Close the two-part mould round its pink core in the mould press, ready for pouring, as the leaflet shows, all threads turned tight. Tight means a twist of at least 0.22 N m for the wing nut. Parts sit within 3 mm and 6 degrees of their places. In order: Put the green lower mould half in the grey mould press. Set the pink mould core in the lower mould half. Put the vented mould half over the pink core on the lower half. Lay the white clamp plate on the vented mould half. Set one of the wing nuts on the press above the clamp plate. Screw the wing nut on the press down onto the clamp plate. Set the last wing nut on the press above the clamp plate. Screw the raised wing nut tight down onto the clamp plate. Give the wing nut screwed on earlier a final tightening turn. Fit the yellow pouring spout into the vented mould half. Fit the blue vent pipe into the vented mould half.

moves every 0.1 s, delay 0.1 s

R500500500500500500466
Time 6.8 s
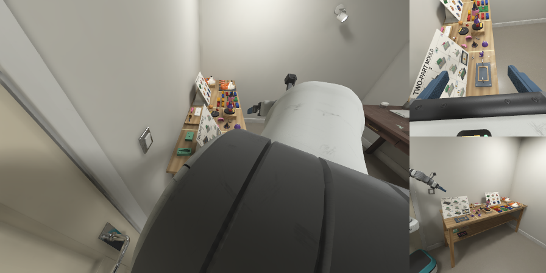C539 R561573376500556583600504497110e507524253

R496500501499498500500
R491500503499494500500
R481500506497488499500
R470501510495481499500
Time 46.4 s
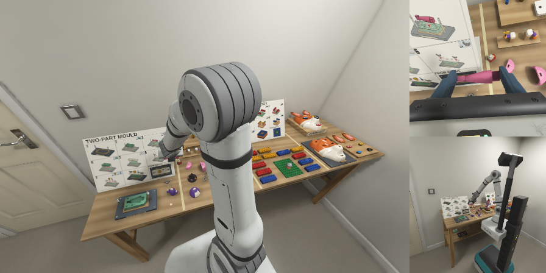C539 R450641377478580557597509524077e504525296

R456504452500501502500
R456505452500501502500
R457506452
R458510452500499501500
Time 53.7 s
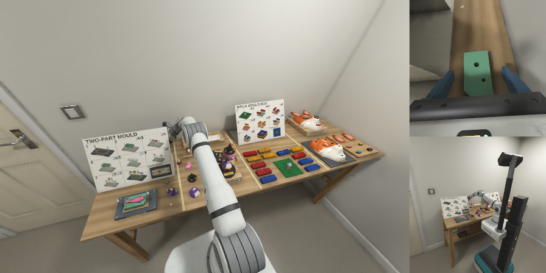C539 R419672432428566480474500597088e489593364

hold
R499504499500500500488
R499508498
R497514497500499500500
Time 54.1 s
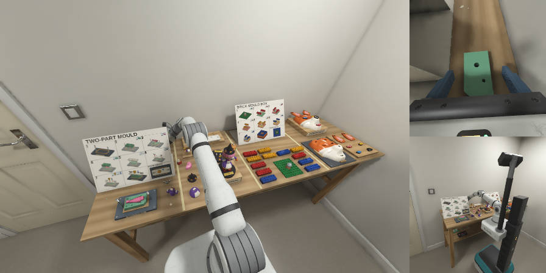C539 R419673432428566481474500597087e489594364

R495517497
R495515498
R496509499
hold
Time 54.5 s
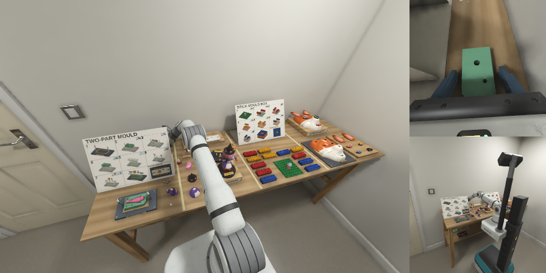C539 R417679431428566480473500596076e488598364

hold
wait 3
R500500500500500500493
hold
hold
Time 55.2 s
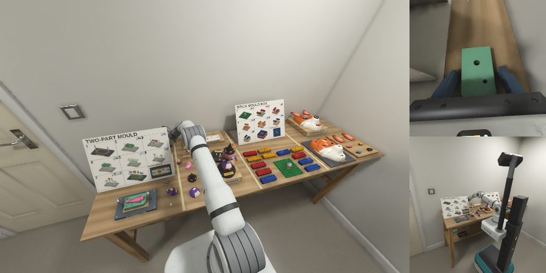C539 R416679431428566480473500596076e487598364

hold
R500499500500500500493
hold
R501500500500500500493
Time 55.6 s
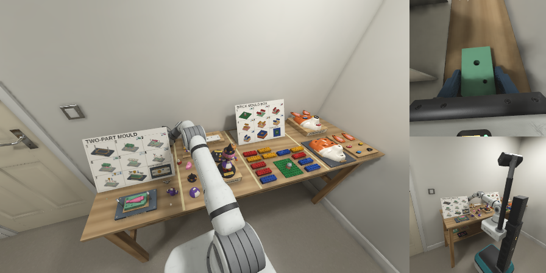C539 R416679431428566480473500596062e487598364

hold
R500500500500500500493
hold
hold
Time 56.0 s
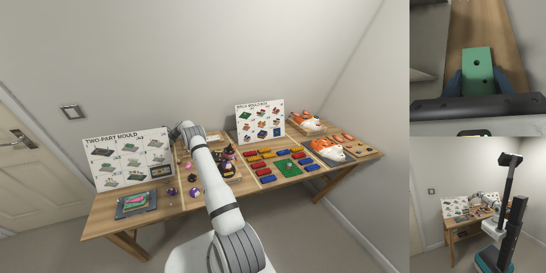C539 R416679431428566480473500596054e487599364

hold
R500499500500500500493
R500497500500500500504
R500489500
R499478499
R497465499
R494452499
